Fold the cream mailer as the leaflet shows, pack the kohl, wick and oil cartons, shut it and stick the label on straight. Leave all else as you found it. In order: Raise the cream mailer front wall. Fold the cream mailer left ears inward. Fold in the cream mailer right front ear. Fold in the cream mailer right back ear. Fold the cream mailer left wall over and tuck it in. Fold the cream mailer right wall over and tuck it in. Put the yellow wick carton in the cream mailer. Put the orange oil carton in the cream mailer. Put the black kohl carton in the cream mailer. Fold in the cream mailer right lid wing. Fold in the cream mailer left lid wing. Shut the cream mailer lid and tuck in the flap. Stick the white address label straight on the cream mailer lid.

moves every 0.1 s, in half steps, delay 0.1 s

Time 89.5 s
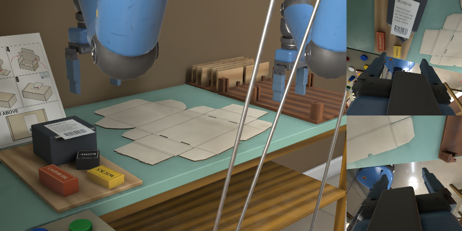C518 R577589560500600500572500569094e576544482 L456568501500600500572500569094e481532429

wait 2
R500500498
R497500496 B500499500
B500497500
R497498496 B500497501
R495500497 B500496501
R495500495 B499496501
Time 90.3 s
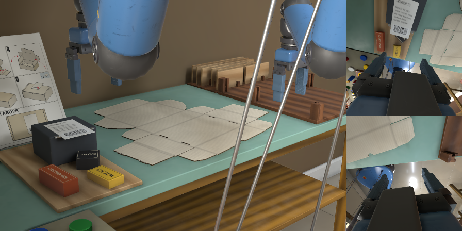C518 R576589560500600500572500569094e576545482 L457568502500600500572500569094e482532430

R495498493 B499495500
R493498491 B500495501
R493500491 B500494501
R491502491 B499493501
R491500491500502500500 B499492501
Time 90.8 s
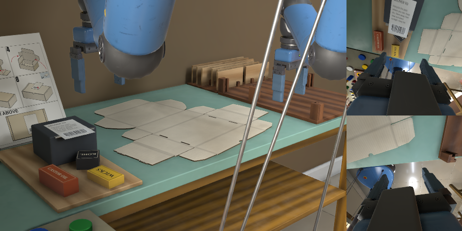C518 R576589560500600500572500569094e578545482 L459568503500600500572500569094e484532431

R492500489 B500492501
R490500487 B500492501
R488498488 B499491502
R488498488 B499490502
R488500486 B499490502
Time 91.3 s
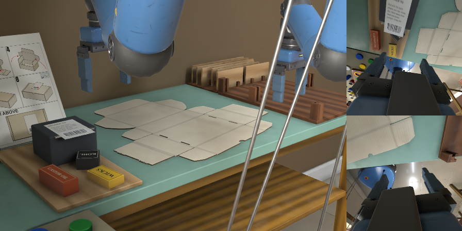C518 R576589560500600500572500569094e581546482 L462568506500600500572500570094e488532434

R488500486 B499489501
R488500486500502500500 B499489502
R486500484 B499488502
R484500484 B499488502
R483500482 B499487502
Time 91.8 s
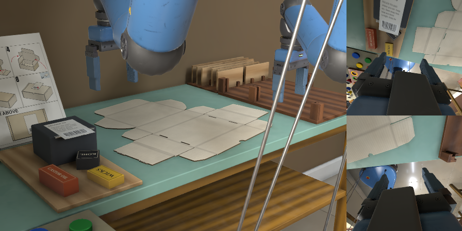C518 R576589560500600500573500569094e585547482 L466568509500600500571500570094e492532438

R485500482 B499487502
R485500482 B499486502
R483500482500502500500 B499486502
R481498480 B499485502
R481498480 B499485502
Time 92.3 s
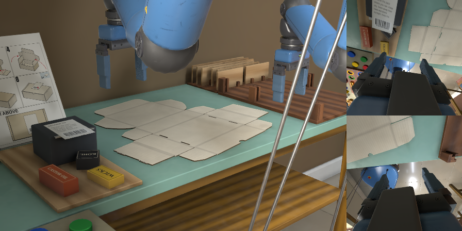C518 R576589560500600501573499569094e590548483 L471568514500600500571500571094e498532442

R483500478 B499485503
R481500479 B499485503
R481500479498502500500 B499484502
R481500479 B499484502
R481500479 B498484503
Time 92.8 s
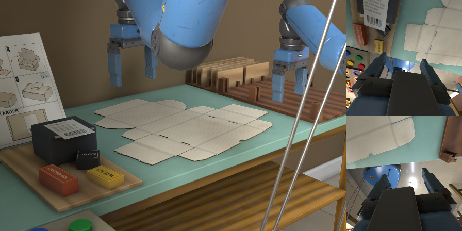C518 R576589560501600500572500569094e595548484 L476568518500600500570500571094e503532446

R481500479 B498483503
R481500479500502502500 B499483502
R480498477 B499483502
R479500479 B499483503
R478500477 B499483503
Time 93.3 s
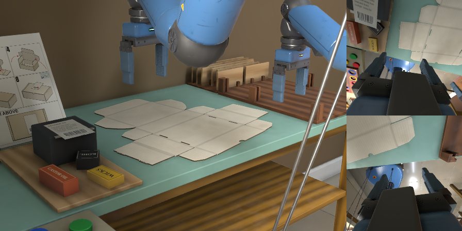C518 R577589560500600500573500569094e603549487 L483568523500600500569500572094e511532453

R478500477500502500500 B499483503
R478500477 B498483503
R480498477 B498483503
R480498477 B499483502
R478500477500502500500 B499483502
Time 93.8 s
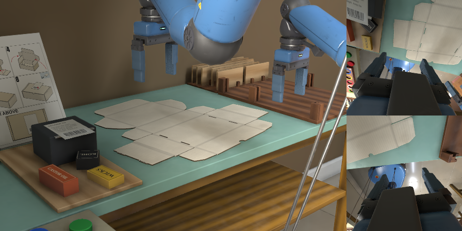C518 R576589560500600500572500569094e610549490 L489568529500600500569500573094e518532458

R479500479 B499482503
R479500479 B499483503
R480500477 B499483503
R480500477 B498483503
R480498477500502500500 B498483503
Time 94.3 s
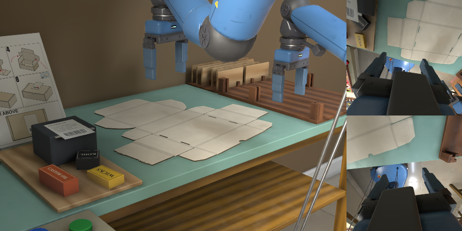C518 R576590560500600500572500569094e618549494 L495568534500600500568500574094e525532464

R481498479 B499484502
R481500479 B499484502
R479500481 B499484502
R479500481 B499484503
R483500478 B499485503
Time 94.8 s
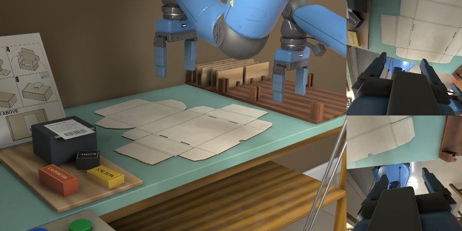C518 R576589560500600500572499569094e625549500 L501568539500600500567500574094e531532470

R483500478500502500500 B499485502
R483498480 B499485502
R483498482 B499485502
R483500482 B499486502
R483500482 B499487502
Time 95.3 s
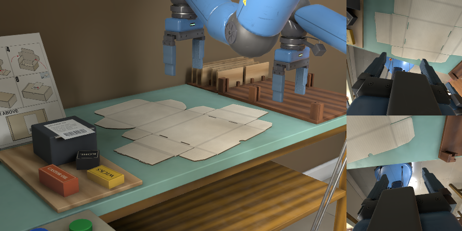C518 R576589560501600500572499569094e631549505 L506568544500600500566500575094e537532475

R483500482 B499487502
R483500482500502502500 B499487502
R486500484 B499488502
R488498484 B499489502
R488498484 B499489502
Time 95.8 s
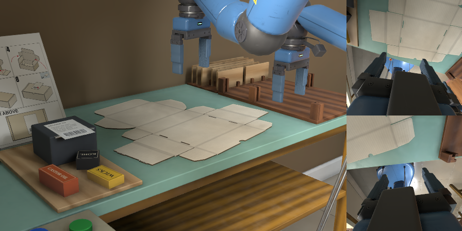C518 R576590560500600501572500569094e636549510 L510568548500600500566500575094e542532479

R486500486 B499489502
R486500488 B499490502
R488500488498502500500 B499490501
R490500487 B499491501
R490500489 B499492501
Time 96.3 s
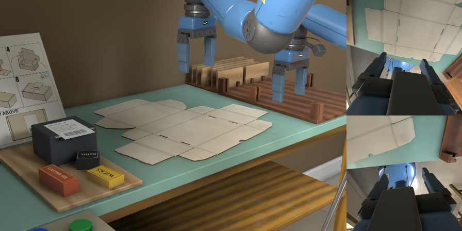C518 R576590560500600500573500569094e640549514 L514568552500600500565500576094e546532482

R490498489 B500492501
R490498489 B500493501
R493500491 B499494502
R493500493 B499494501
R495498493 B500494501
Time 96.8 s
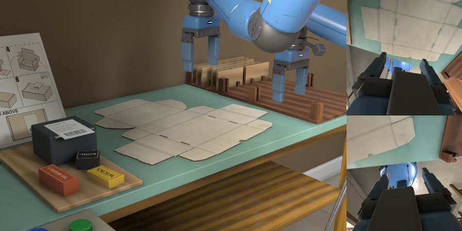C518 R576590560500600500572500569094e642549518 L516568554500600500565500576094e548532485

R495500493 B500495501
R495500495 B500496501
R495500497 B500497500
R497500496 B500498500
R497500496
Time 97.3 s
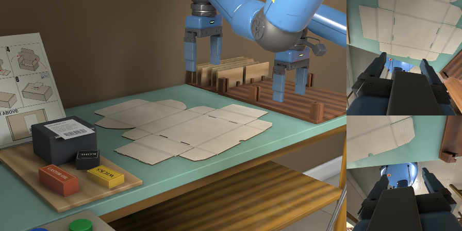C518 R576590561500600500572500569094e643549519 L518568556500600500565500576094e550532486

B499499500
hold
hold
R500498500
hold
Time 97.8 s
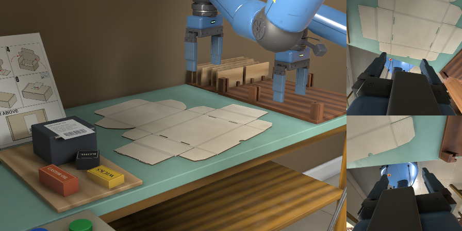C518 R577590560500600500572500569094e643549519 L518568555500600500565500576094e550532486

hold
hold
hold
R482504531510490497460 L466520491503514508460
R461512564519478493460 L429544484504530516460
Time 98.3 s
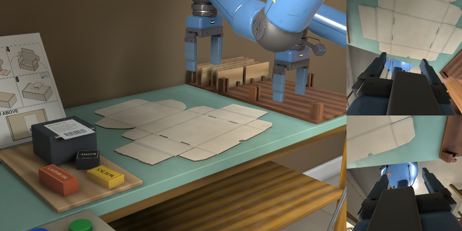C518 R576590561500600501571499570094e641549521 L517568555499600500566500575094e549533485

R442516591527470492460 L402560478507542519460
R431518609531466490500 L387566476507548523460
R426518618535462489460 L383570472508548525460
R424516618537460491460 L385568472510548527460
R426516618537462491460 L385566474510550527460
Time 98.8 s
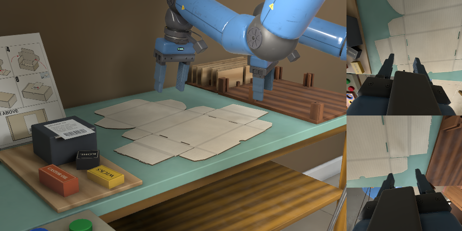C518 R559595589505596528545473585045e622546532 L489586549482598511590512543042e544536476

R426516618537462491462 L389570475508550525465
R424516618535460489500 L407576487507538521500
R423520614533462489500 L431580498506524515500
R438538588525472494500 L462574503503512508500
R456556559518484497500 L484564504
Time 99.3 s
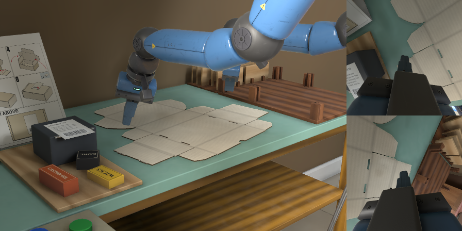C518 R538600620499582557511443581000e604537545 L464607545471592525596527511000e535532475

R476562532510492499500 L497546505
R490560512 L500526502
R498546502 L502510500
R500526500
R500512498
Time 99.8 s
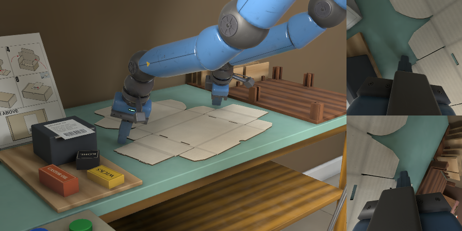C518 R533614626496578562506438578000e593528552 L463616546470592525595528511000e532529479

hold
L500502500
hold
hold
R501502494 L502500498
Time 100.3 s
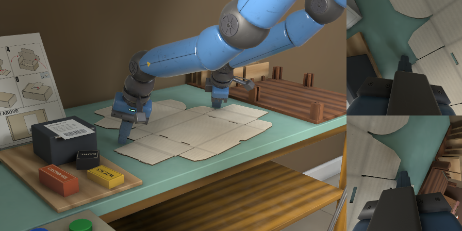C518 R533615626496578562506438578000e592527553 L464616546470592525595528511000e532529479

R501502490 L505500495
R503502481 L508500489
R506500475 L513498480
R513500466498500500500 L518498469
R519500461 L521498463
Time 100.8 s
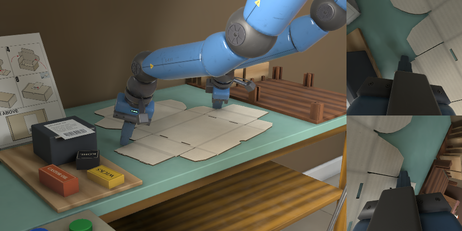C518 R534615621496578562506438578000e597532547 L466615541470592525595528511000e537535473

R521502461 L521500463
R521502463 L519502465
R521504465 L518502467
R521504465 L518502467
R521504463 L518502467
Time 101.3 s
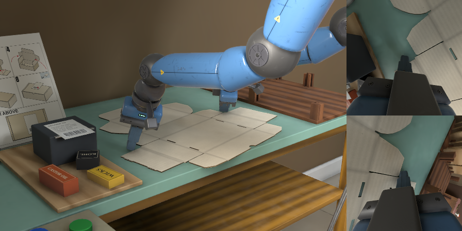C518 R539615612496578562506438578000e607540539 L472615532470592526595528511000e545541463

R521504463 L516502467
R518504469 L512502474
R513502478 L510500482
R507490491 L505488491
R502480498 L500478498
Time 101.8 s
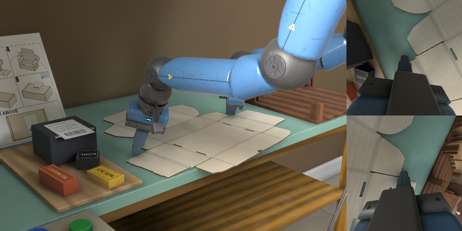C518 R543614605496578562506438579000e613543535 L475614526470592525595528511000e550544458

R500480502 L496482503
L498492500
hold
hold
R509480477500500500540 L512486516
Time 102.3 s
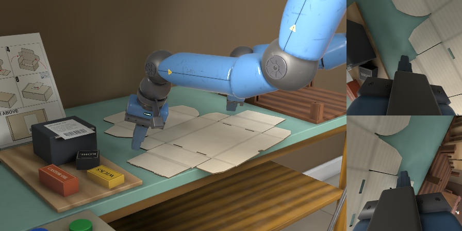C518 R543612605496579562506439579000e614543534 L474612526470592525595528511000e550544458

R517460447500498500500 L529472534
R523452420500490500500 L554462553499500492500
R528454401500482498500 L578464568499502480500
R530480385497464496500 L596484575497504464500
R525508375495448493500 L608508573495504450500
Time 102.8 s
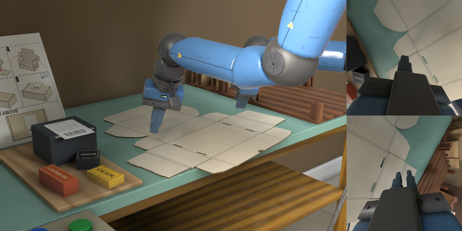C518 R549602582488579560493439579030e632548523 L491605541485596524599513510000e550542465

R522520374495442493500 L611516573494504444500
R522520372495440493500 L609514569494506444500
R524520371495440493500 L587510554495504454500
R524520373495440493500 L560506536497502468500
R523518392495450495500 L531502518499500482500
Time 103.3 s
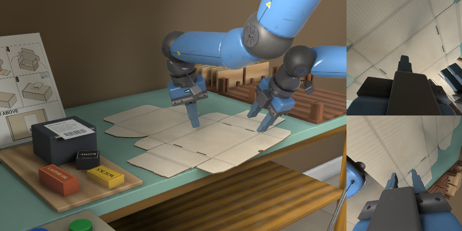C518 R556607548465583543448445565040e655548520 L516608557527594519596471507000e543533481

R517512419495462497500 L509500505501500494500
R508506454497478496500 L500500500
hold
hold
R500500500
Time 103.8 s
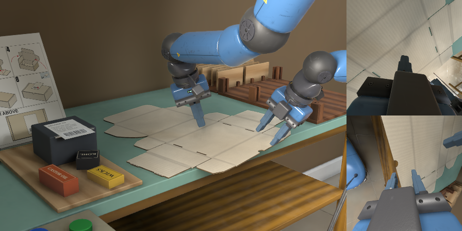C518 R558609537460585535435447555040e660547521 L517608558530593520595469507000e543532482

hold
hold
R496514501 L502510498
R492528503 L502524498500502500500
R491536505 L501532496
R489538508 L503532495
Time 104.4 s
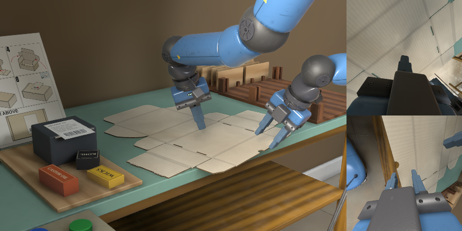C518 R557613537460585535436447555040e658547521 L518612558530593519595469506000e542531483

R489528508 L503526493498500500500
R489512508 L503516495
R495496505 L501510496
R498484502500502500500
R497472505498502498500
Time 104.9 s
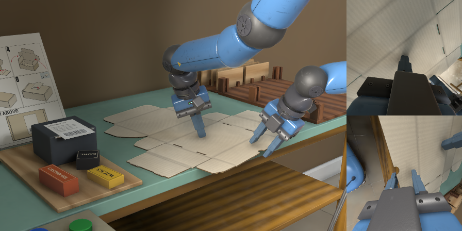C518 R555617539460585535436447555040e656548520 L518616557530594519595469506000e541530484

R493464507495500497500
R487462510493500491500
R482464513488500486500
R476468516483500480500
R472472518481500479500
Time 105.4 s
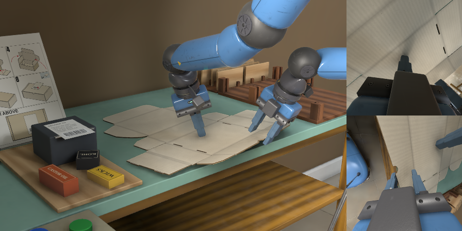C518 R553608540469591528431459559041e649549520 L518615557529594519595469506000e541530484

R471478520478500477500
R473484520476502475500
R473486520478502477500
R475490520479500479500
R478494515483500482500
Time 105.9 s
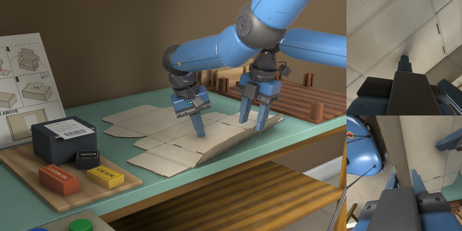C518 R548603545492599507425489565041e628548523 L518616557529594519595469506000e541530484

R482498513490500487500
R487500508495502495500
hold
hold
hold
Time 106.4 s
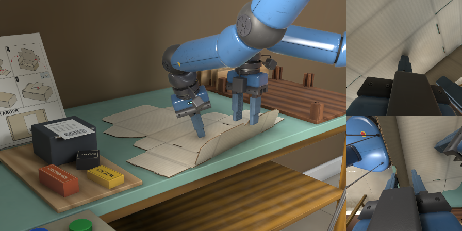C518 R546602547501600500425501566040e622547526 L518616557529594519595469506000e541530484

R494508503500498502460
R495512505
R495512505
hold
hold
hold
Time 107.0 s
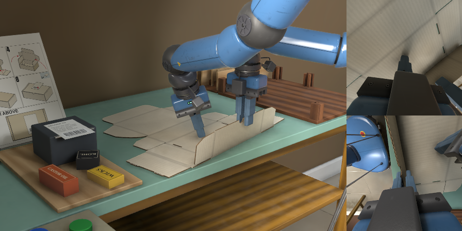C518 R545604547500600499424500565003e622547526 L518616557529594519595469506000e541530484

hold
hold
R500504500 L502482484498498498500
R500506500 L500456470498496498500
L495446452496484503500
L491450435493472507500
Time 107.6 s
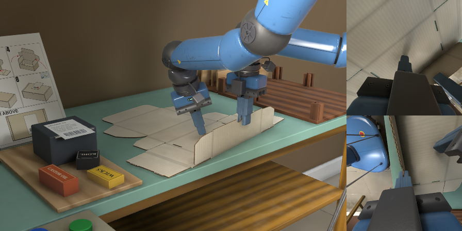C518 R545604547500600500424500565002e622547526 L517609553529594519595469509000e546537476

L489456425491466507500
L489460423491464509500
L489464423491462509500
L489466423489462508500
L493468422491462507500
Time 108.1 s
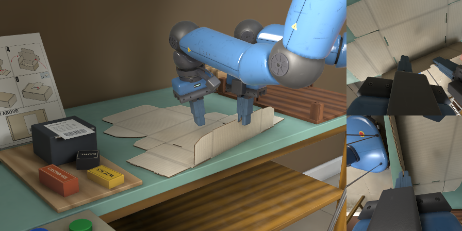C518 R545604547499600500424500565002e622547526 L515598532514597519589479541000e556546457

L499474421491462509500
L511486420493462507500
L521500420495464507500
L521526436495472505500
L512550460497480505500
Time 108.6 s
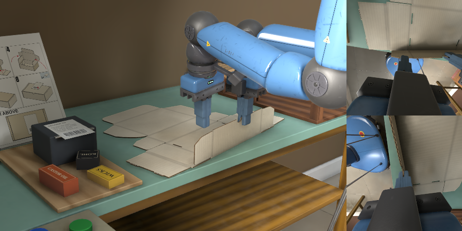C518 R545604547499600500424500565002e622547526 L517595511501599516570488570000e569549441

L492562489498490502500
L474560518
L462536546
L461510566
L481500579
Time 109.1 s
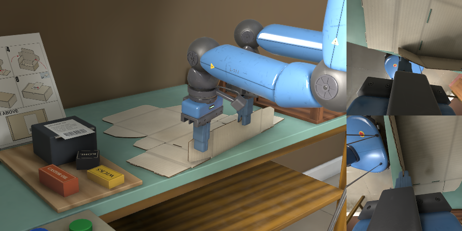C518 R545604547499600500424499565002e622547526 L512608514499599515566489575000e564548447

L508498582
L536498568
L555500549
L559500528
L548498509
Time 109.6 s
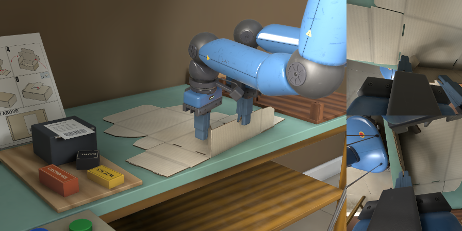C518 R545604548499600500424500565002e622547526 L518607531499599515566490575000e561547455

L511494505
L471490508
L435482509501500496500
L413472510505500489500
R502502502498500500500 L406466505508500485500
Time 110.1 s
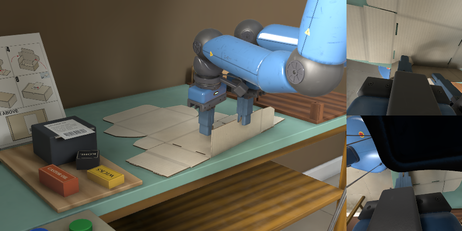C518 R545604547499600500424499565002e622547526 L514604534501599516565488575000e556545460

R505496503494498503500 L407468497509502480500
R505488503489500508500 L408484491516502482500
R505482505485500510500 L406500491524502484500
R505484503487500510500 L408512489528502486500
R505490503491500507500 L407516487529502488500
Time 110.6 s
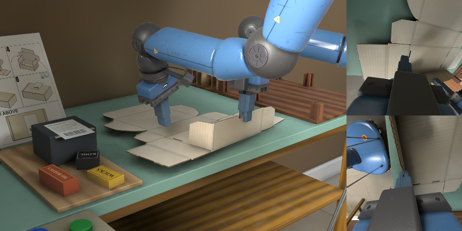C518 R546601549494600493424500565002e625547526 L488600533518593531563465569000e537538465

R502496500 L426516490523502491500
L451510495515502494500
L477506497508500497500
L494500499
hold
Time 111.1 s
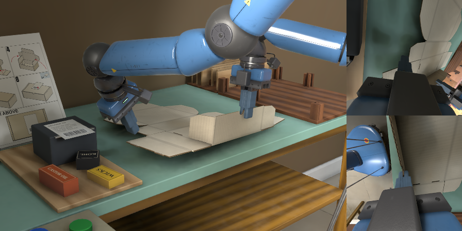C518 R546600549492599492424499565002e626547526 L473603531525586545561450562000e525531466

hold
hold
hold
R500500500 L505516509
L511532519
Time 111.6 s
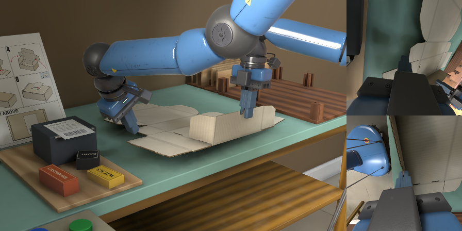C518 R546600549492599492424499565002e626547526 L473603531525586545561450562000e525531466

L516542524
L516540528
L516510524
R500502498 L515474520498500502500
R497506496500500498500 L521462521495500505500
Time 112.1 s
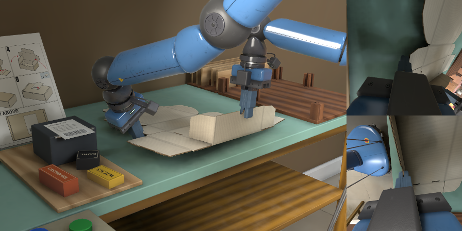C518 R546600549492599492424500565002e626547526 L477610538524586545561451562000e525529470

R495510493503498495500 L528466528489498510500
R493514491507498495500 L535482535482498515500
R493516493507498493500 L538498541479498519500
R495512495505496493500 L538504543477496520500
R495508497 L536508541477496520500
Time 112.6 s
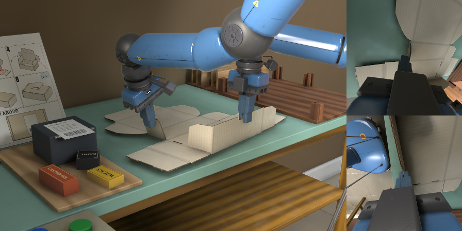C518 R545603548499600499425500566002e622547526 L485605547512594532565469569000e536533475

R498506498500498500500 L532514540479496519500
R500506498 L531522536480496517500
L525532531482498515500
L520540525486498512500
L512536516489498510500
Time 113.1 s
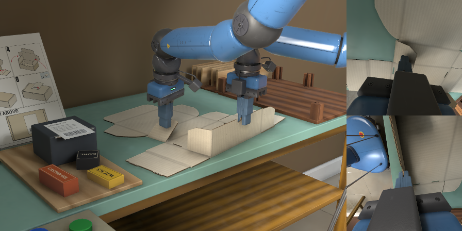C518 R545604548499600500424499565002e622547526 L494611557495599513566494575000e539527488

L509524509493498507500
L508496497
L510472486500500502500
L510450472502500502500
L513434466505500503500
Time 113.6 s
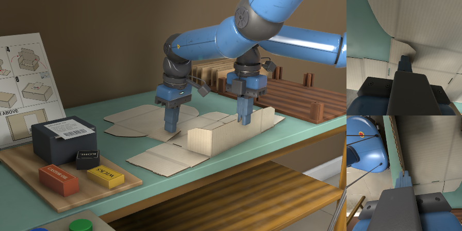C518 R545604548499600500424499565002e622547526 L496610556489599508565501576000e544531484

R502504500 L513434452505500505500
R502500500496498501500 L508446428507502509500
R505494503493498505500 L503462411512502514500
R505484505487500510500 L506474404517500518500
R505480505487500510500 L517486405519500521500
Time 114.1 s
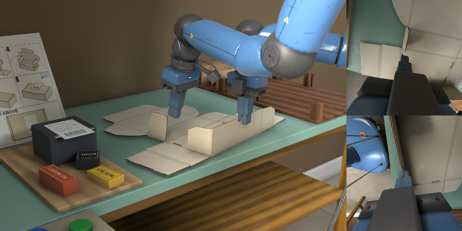C518 R545603548497600497424500565002e624547526 L499596538480596517565500576000e557545459

R505484503489500508500 L532496411522500525500
R504492501493500505500 L541504417522500527500
R502498502 L545508421524500529500
R500500500496500503500 L548518424524500529500
R500500500 L549536430522500525500
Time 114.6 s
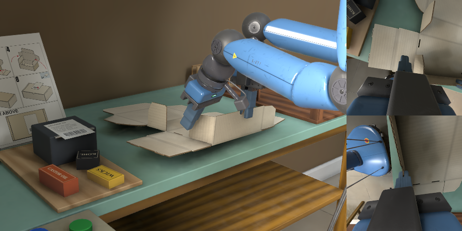C518 R546600549492599491424500565002e626547526 L508597516458583536565500576000e581548425

L544546441517500520500
L534540457512500514500
L521526475510500511500
L509512491
hold
